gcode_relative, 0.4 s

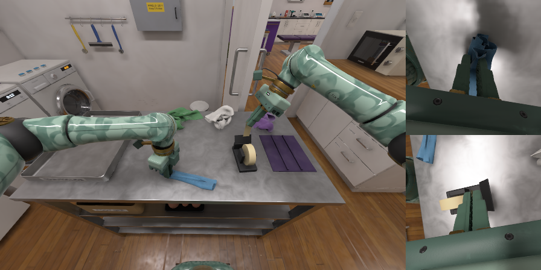R 533 -169 170, -10 47 -88, 99 8 -7, 2. L 421 130 17, -13 5 -99, 92 -36 -14, 11. Base. Head 0 45. Camera 163 0 477, 71 0 -71, 0 -100 0

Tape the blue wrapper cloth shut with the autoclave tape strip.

T1 G91 G1 X-0.7 Y2.8 Z2.2 A0.0 B0.6 C-0.5 S2.7
